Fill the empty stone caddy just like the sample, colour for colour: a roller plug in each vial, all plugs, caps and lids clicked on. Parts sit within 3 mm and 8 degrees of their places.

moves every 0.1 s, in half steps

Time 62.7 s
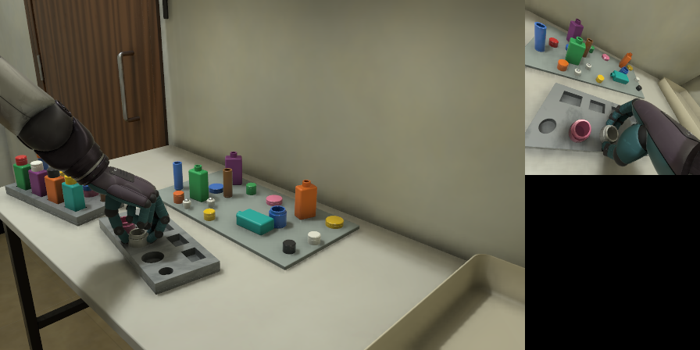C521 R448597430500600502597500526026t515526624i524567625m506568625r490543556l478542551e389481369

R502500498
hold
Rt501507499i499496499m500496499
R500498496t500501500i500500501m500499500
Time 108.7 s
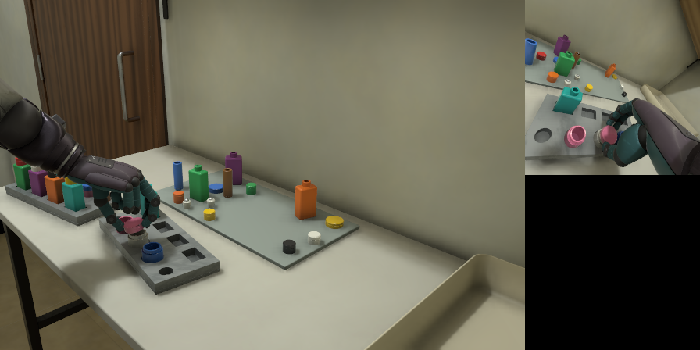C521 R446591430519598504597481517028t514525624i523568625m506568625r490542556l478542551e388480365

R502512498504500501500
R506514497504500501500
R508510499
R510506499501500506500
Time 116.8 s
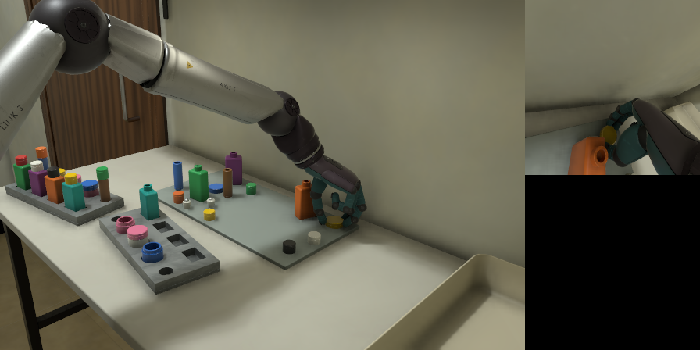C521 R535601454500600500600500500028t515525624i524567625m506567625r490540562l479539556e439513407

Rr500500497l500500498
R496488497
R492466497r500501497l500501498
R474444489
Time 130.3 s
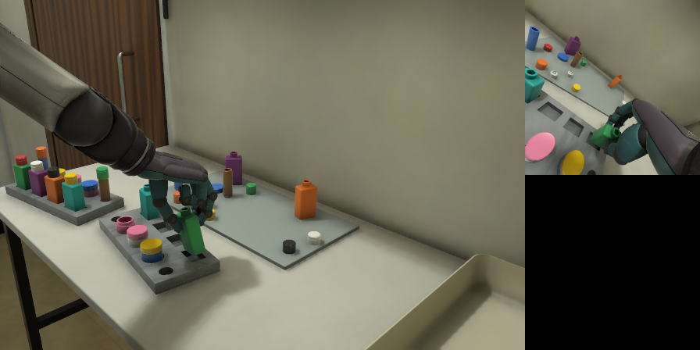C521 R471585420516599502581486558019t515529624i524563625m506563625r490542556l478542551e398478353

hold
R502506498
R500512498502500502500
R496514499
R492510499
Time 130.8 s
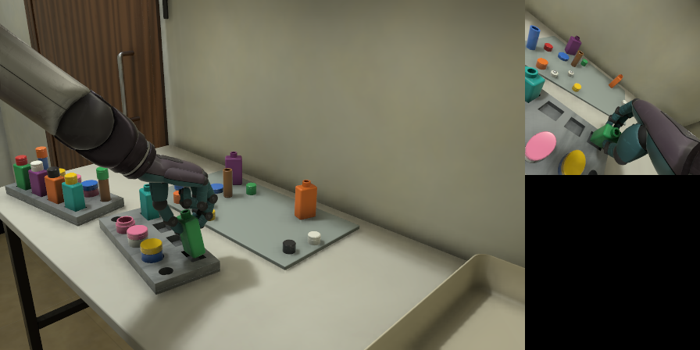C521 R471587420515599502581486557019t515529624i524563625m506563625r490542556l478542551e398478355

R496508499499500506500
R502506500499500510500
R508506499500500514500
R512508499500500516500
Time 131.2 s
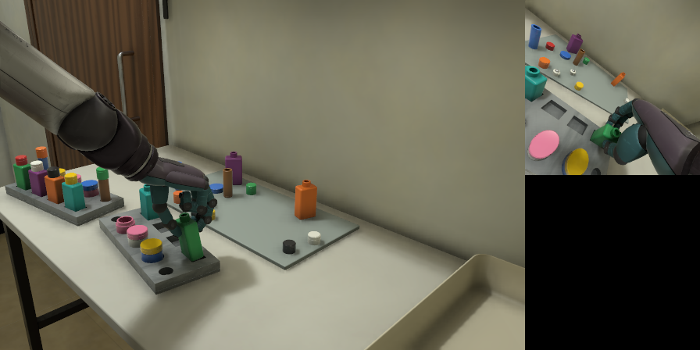C521 R471588421511599502581490557019t515529624i524563625m506563625r490542556l478542551e398479356

R512506499500500516500
R512510499500500516500
R510514501500498514500
R508514501501498512500
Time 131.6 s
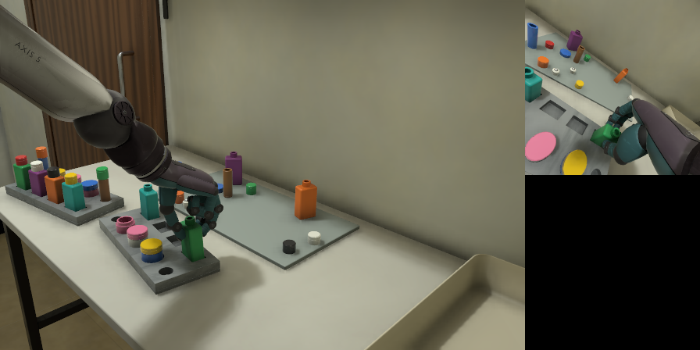C521 R472590421502600502582497557019t515529624i524563625m506563625r490542556l478542551e402479358

R504508500
hold
hold
hold
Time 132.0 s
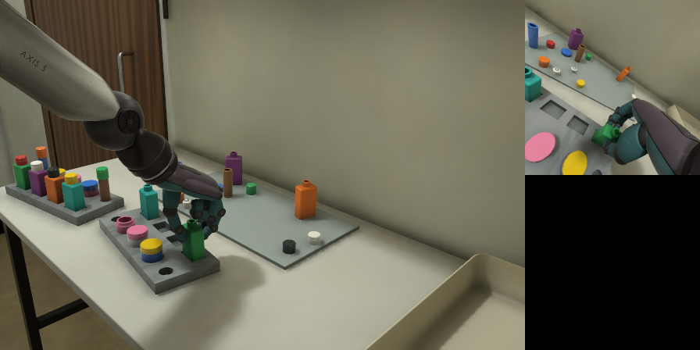C521 R473591421499600502582499558019t515529624i524563625m506563625r490542556l478542551e404479359

hold
Rt501512497i499493498m500495498r500501500
R500498498t500503499i500498499m500498499r500501500
R500496498t500499500i500501500m500501500r500499500
R500490498t500497500i500504500m500503500r500499500
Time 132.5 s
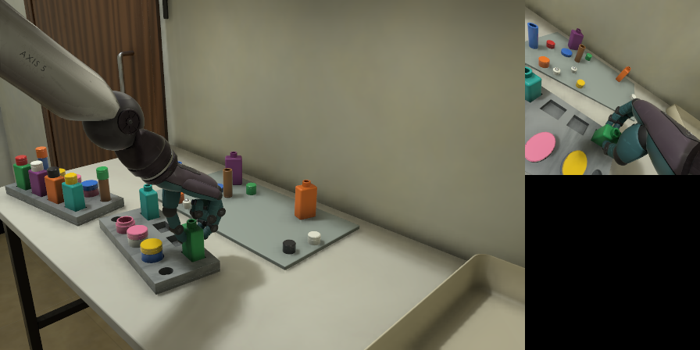C521 R473591421499600502582500558021t515528624i524564625m506564625r490542556l478542551e404479359

R500470502500498500500t500495500i500507500m500506500
R499448512500496500500t500489500i500512500m500512500r500499502l500499501
R499432542500490500500t500492500i500509500m500509500r500499506l500498505
R499426575500486500500r500499505l500499504
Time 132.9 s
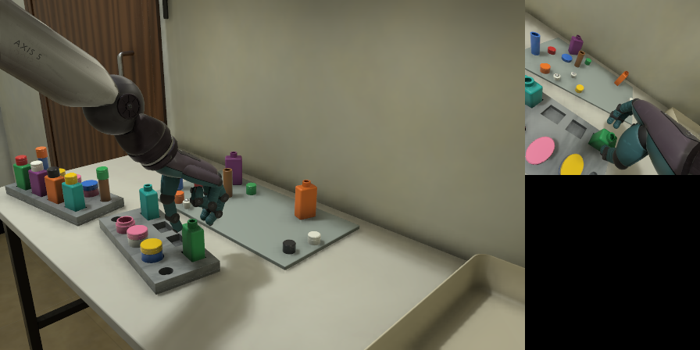C521 R473584423499600502580499560041t515519624i524575626m506575625r490541559l478540552e401479356

R501438605498480500500l501499506
R503454625500474500500r500500502
R508472634500470500500r500500502l501499504
R511484638500466500500r500500502l500500502
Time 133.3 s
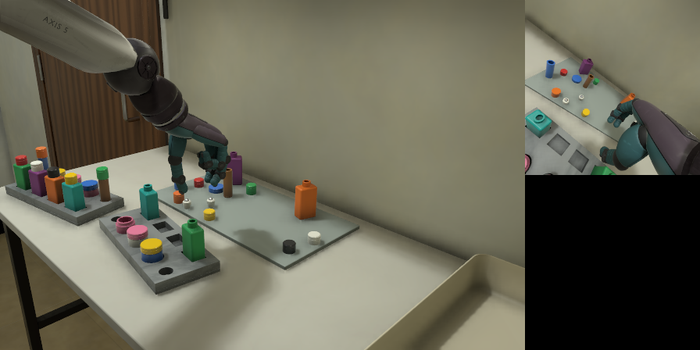C521 R473576441499600501572500569044t515517624i524576625m506576625r490540563l479539558e406479362

R513492639500462498500r500500502
R515496639502460498500r500500502
R519498637502456500500r500500502
R522498632502454500500
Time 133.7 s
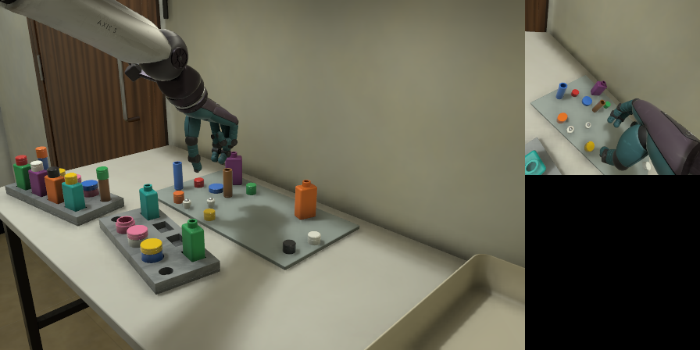C521 R476575464499600500555500584044t515517624i524576625m506576625r490540565l479539559e418484374

R525500624502452500500
R525500618502450500500
R526504612502450500500
R527506605502450500500
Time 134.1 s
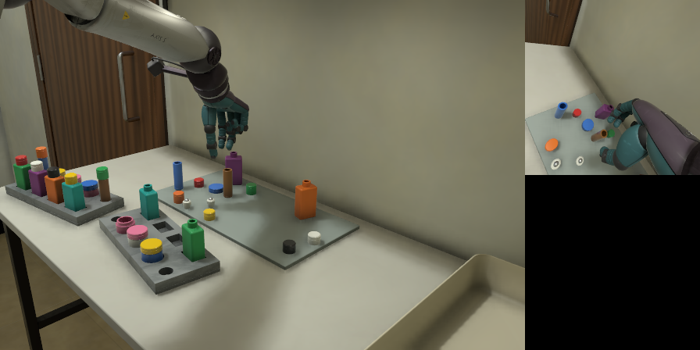C521 R479575485499600500530501595044t515517624i524576625m506576625r490540566l479539559e433494385

R526512600502452498500
R525516590502452500500
R521526570502460500500
R516534546502468500500
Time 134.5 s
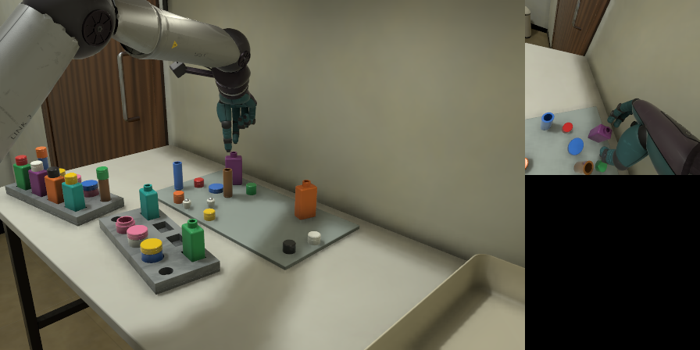C521 R484578500500600500503500600044t515517624i524576625m506576625r490540566l479539559e445508396

R509528523502480500500
hold
hold
hold
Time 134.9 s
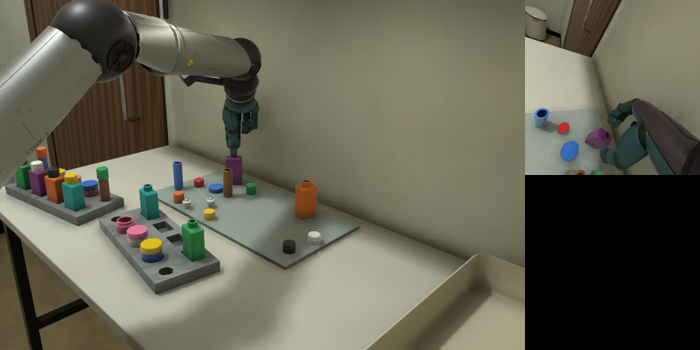C521 R485582504500600500494500600044t515517624i524576625m506576625r490540566l479539559e449514399

R500498498
hold
R500514498t500512500i499488500m500489500
R500542498
R500556498t500511500i500488500m500488500
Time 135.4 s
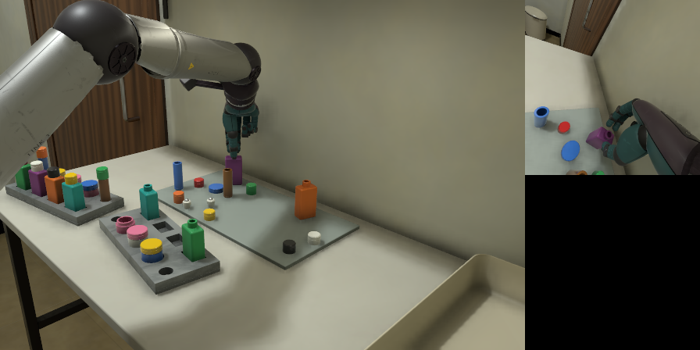C521 R485585504500600500495500600023t515527624i523566626m506566625r490540566l479539559e449515399

R500548498t500502500m500495500
R500528498t500498500i500499500m500501500
Rt501506499i499497499m500499499r500500499l500500499
Rt502514497i499495498m500496498r500500497l500500497
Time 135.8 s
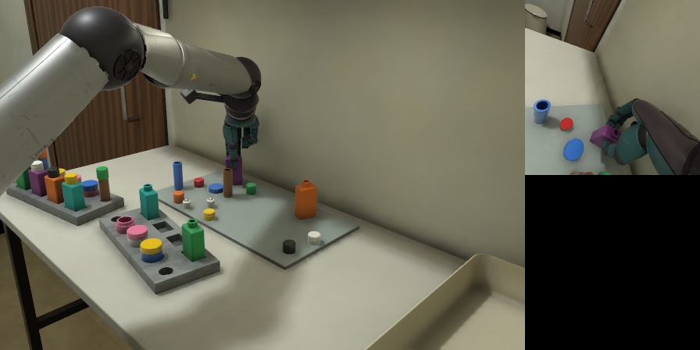C521 R485590504500600500495500600021t515528624i524563626m506564625r490540565l479539559e450517400

Rt502517495i499493497m500492497l501500497
Ri499492497r500500497
Rt501516495i499490497m499491497r500500497l501501498
Rl500500498
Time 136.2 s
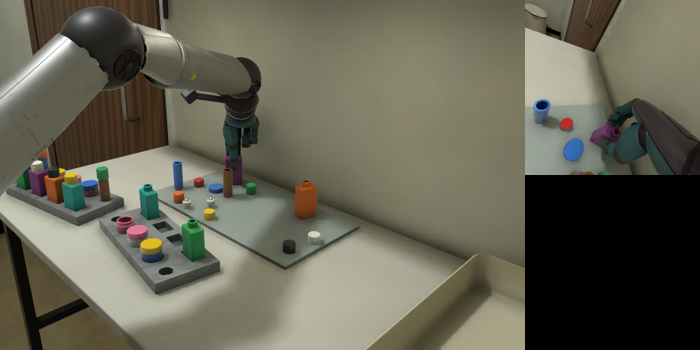C521 R485590504500600500495500600019t515529624i524563625m506564625r491540561l479540556e451517400

Rr500500497l500500498
Rr500500497l500500498
hold
R500494498r499501498l500501498
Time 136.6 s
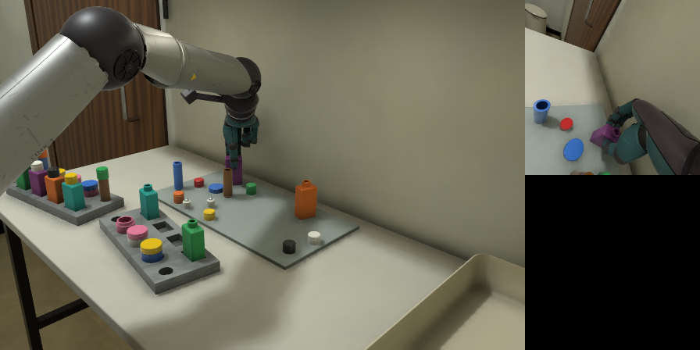C521 R485590504500600500495500600019t515529624i524563625m506563625r491540558l479540553e451517400

R500474498
R498448496
R486416488500504500500t502516495r500501499l500501499
R471400473500508500500
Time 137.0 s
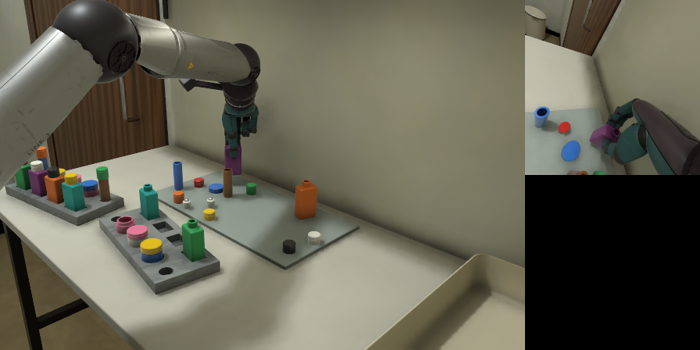C521 R484582503500600500496500600019t515529624i524563625m506563625r490541557l478541552e449514399

R446406450502514498500
R425426427502518498500i498491498r500501499
R412452406501524496500
R412470394501528496500
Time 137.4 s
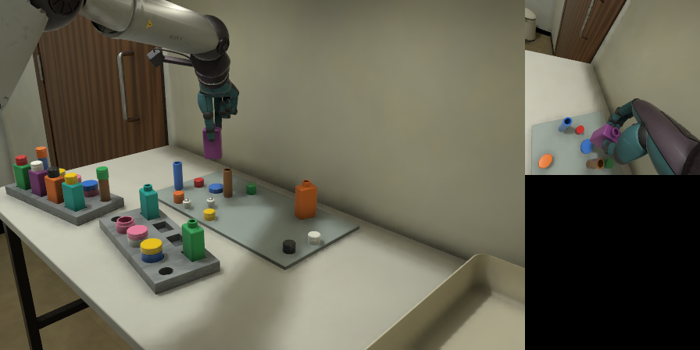C521 R472570492501600502506498600019t515529624i523563626m506563625r490542556l478542551e438498388

R421484383503534496500
R430490376503538496500
R443496368503540496500
R455498364503544494500
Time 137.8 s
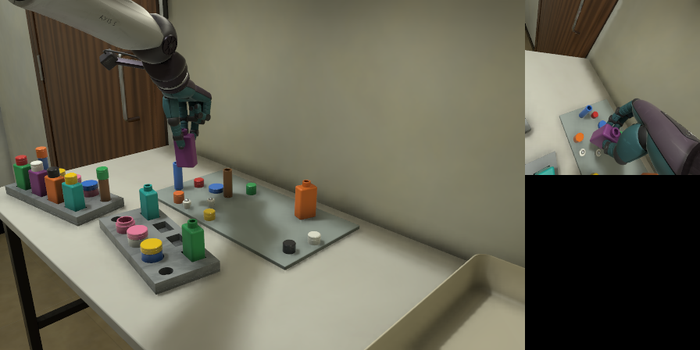C521 R461569472505600503527495596019t515529624i523563626m506563625r490542556l478542551e420484372

R469502365503546494500
R482506369503548494500
R495512378503548494500
R506518384503548494500
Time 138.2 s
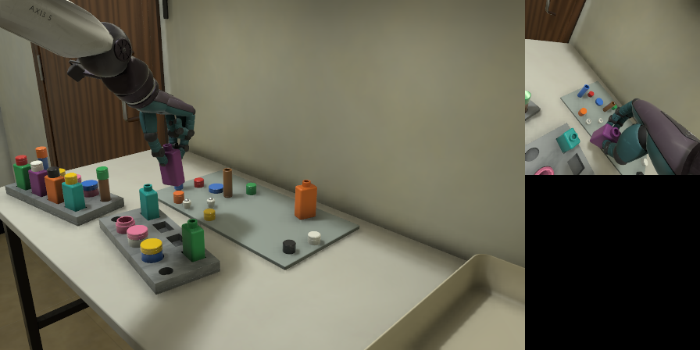C521 R459570452510599504551492585019t515529624i523563626m506563625r490542556l478542551e404479359

R511524394503548494500
R516534401503548494500
R516546417503548494500
R516556434503546494500
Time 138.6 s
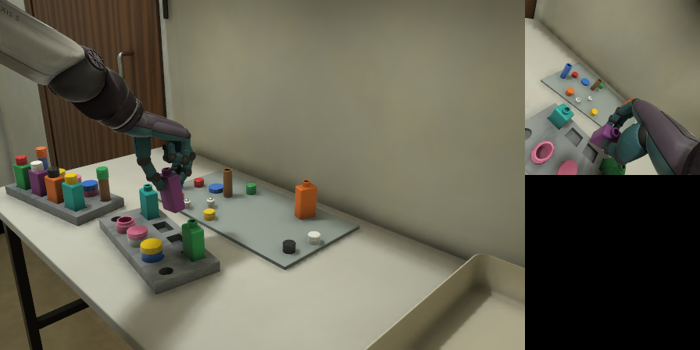C521 R461576436514599502572488568019t515529624i523563626m506563625r490542556l478542551e398478352

R511560458503538496500
R507558477503528496500
R505542491
R502522498502508498500
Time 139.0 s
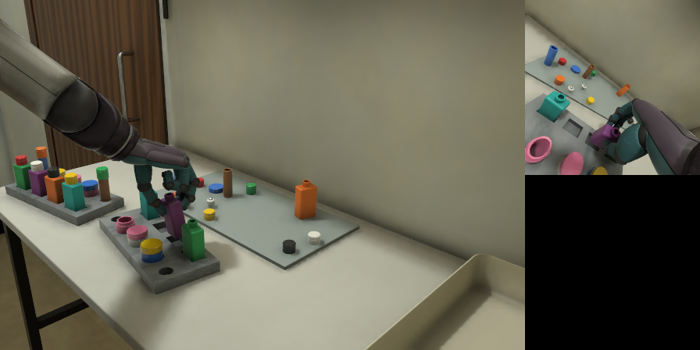C521 R463585433516599502581486557019t515529624i523563626m506563625r490542556l478542551e400479356

hold
Rt500516495m500493497r500501499
hold
hold
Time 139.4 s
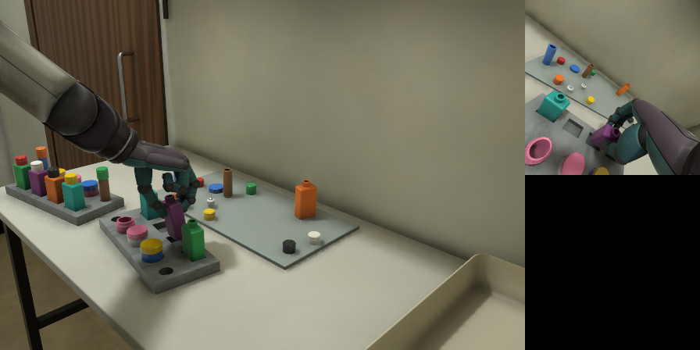C521 R463585433517599502582485556019t514529624i523563626m506563625r490543556l478542551e401479357

R501506496502500500500
R500512496506500499500
R496514497
R492510499
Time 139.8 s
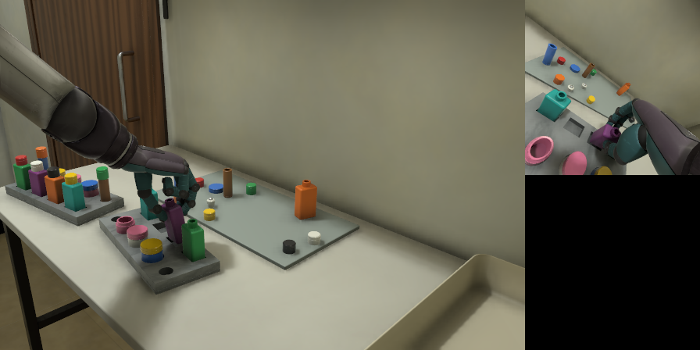C521 R462587432517598504581484556019t514529624i523563626m506563625r490543556l478542551e401479357

R496506499500500504500
R502506498499498510500
R510508499498500518500
R516510498499500524500
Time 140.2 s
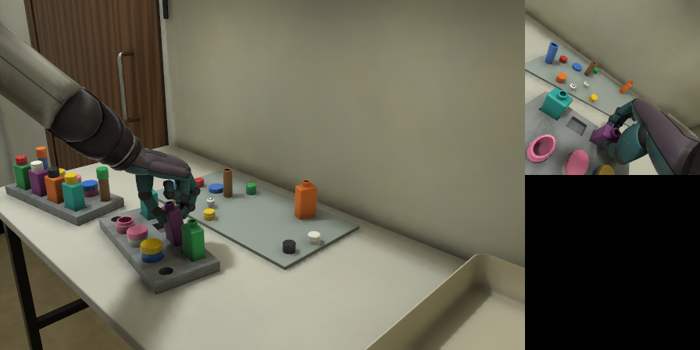C521 R463588432511599503582489556019t514529624i523563626m506563625r490543556l478542551e402479358

R516514500499500522500
R514516498500500518500t502516495i499491497
R508512499
hold
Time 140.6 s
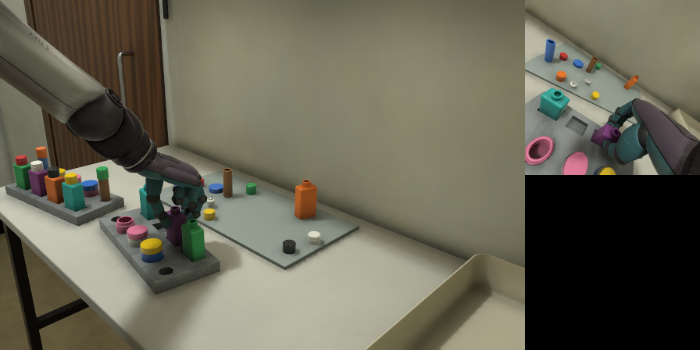C521 R464591433501600503583497556019t514529624i524562626m506563625r490543556l478542551e405479361

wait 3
Rt501508498i499495499m500496499
R500498498t500500501i500499500m500499500
R500496498t500498500i500502500m500502500
R500490498500498500500t500496500i500504500m500504500
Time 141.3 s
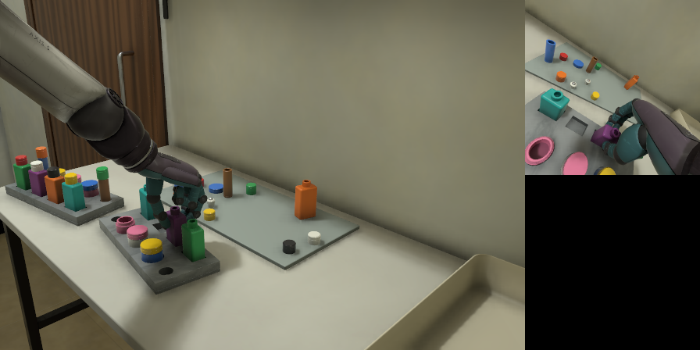C521 R464590433501600503583497556022t514527625i524563626m506564625r490543556l478542551e405479361

R502470502500492500500t500490500i500513500m500511500r500499502l500499501
R503444508500484500500t501486500i500516500m500515500r500496503l500499504
R508422531500472500500t501490500m500511500r500498506l500499503
R513414557500462500500i500505499r500499504l501499505
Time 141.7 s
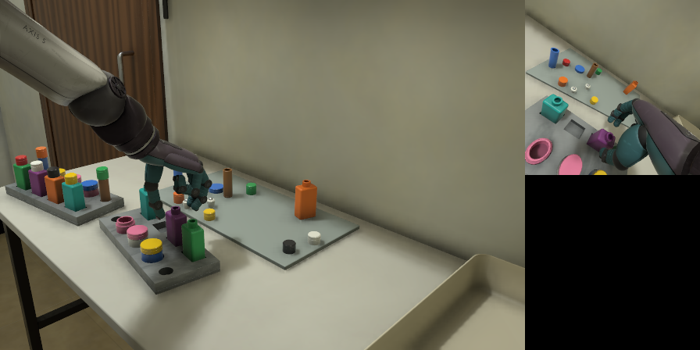C521 R465584434501600503579498561049t515514624i524579626m506579625r490540559l478540554e403479357

R519424588500452500500t500499500r500500503
R524440610498450500500r500500502l501499504
R525462624498448500500r500500502
R526478630498448500500r500500502
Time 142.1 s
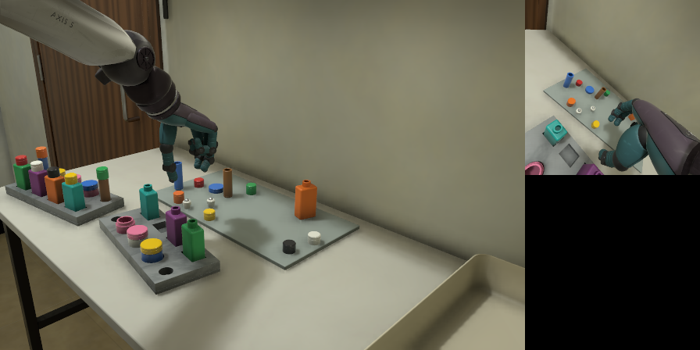C521 R468573450500600502560498580051t515513624i524580625m507580625r490540563l479539559e410480361

R524492630500448500500r500500502l500500501
R524500630500450500500r500500502e619548564
R524514628502450500500
R523528624500450500500
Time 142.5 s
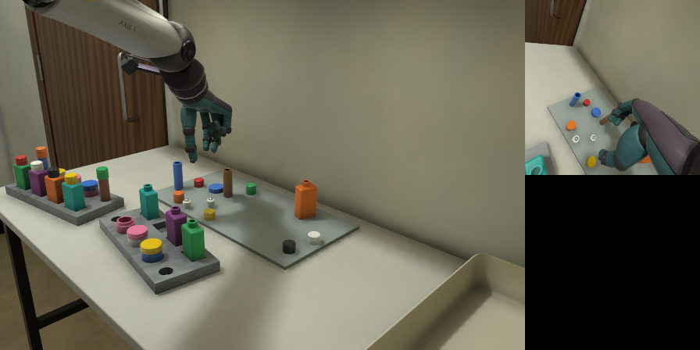C521 R472573472500600500535500594051t515513624i524580625m507580625r490540565l479539560e429487372

R520550614500450500500
R517570603500450498500
R511592577502452498500
R509602553502454500500
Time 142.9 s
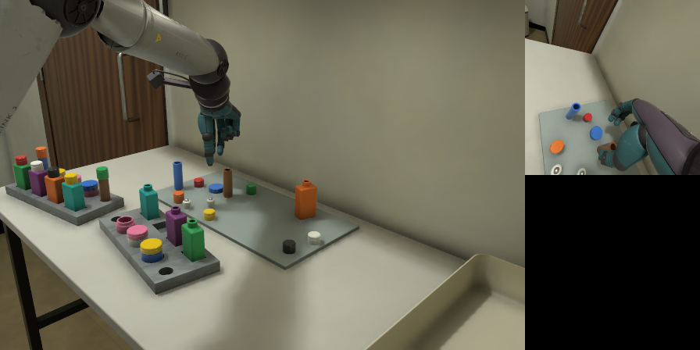C521 R475583490500600499507501600051t515513624i524580625m507580625r490540566l479539560e446501384

R503596526502466500500
R501578510
R500548500500492500500
R500524498
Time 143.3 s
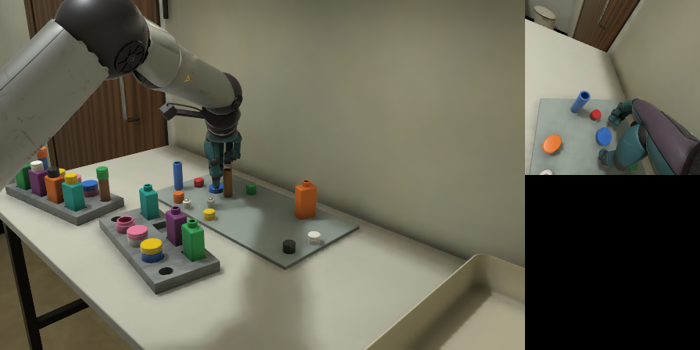C521 R476596493500600500492500600051t515513624i524580625m507580625r490540566l479539560e455512388

hold
hold
hold
R500514498502500500500t500506500i500494500m500494500
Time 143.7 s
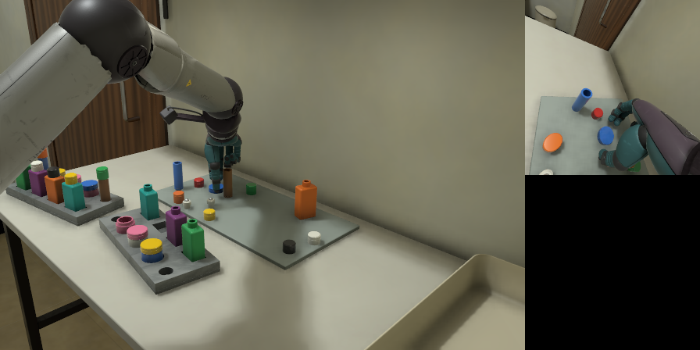C521 R476598493500600500492500600051t515514624i524580625m507579625r490540566l479539560e455512388

R498528498t500512500i500488500m500488500
Rt500512500i500488500m500488500
R498510498t500511500i500490500m500495500
R500500498t500499500i500496500m500495500
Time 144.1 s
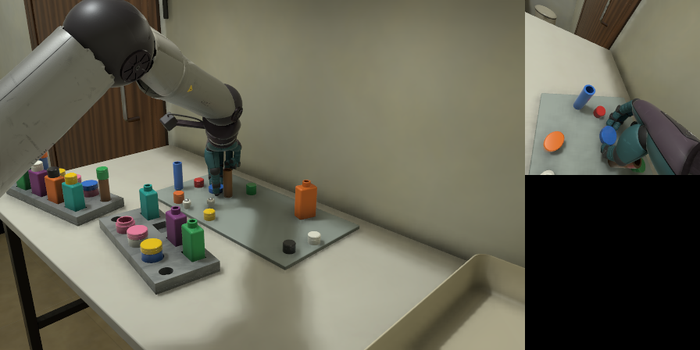C521 R475601493500600500491500600030t515523625i524568626m507569626r490540566l479539560e456514389

R500500498t501503499i500499500m500498499
Rt501510497i499497499m500495498r500501498l500500498
Rt501518496i499494498m499493497r500500497
Rt501517496i499493498l501500497
